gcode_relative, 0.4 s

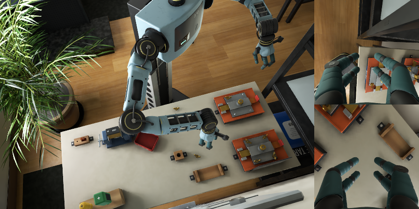R 438 -246 104, 21 1 -98, 14 -99 2, 33, tips 19 -25 131, 19 25 131, -19 25 131, -19 -24 131. L 431 248 182, 28 0 -96, 82 -51 24, 33, tips 19 25 131, 19 -24 131, -19 -24 131, -19 24 131. Base. Camera 483 -593 1138, -32 30 -90, 78 63 -7

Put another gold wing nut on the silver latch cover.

T1 G91 G1 X-4.4 Y-49.8 Z-34.0 A-0.1 B8.1 C5.3 S33.6
T2 G91 G1 X0.0 Y0.0 Z0.0 A0.0 B0.0 C0.0 S33.0
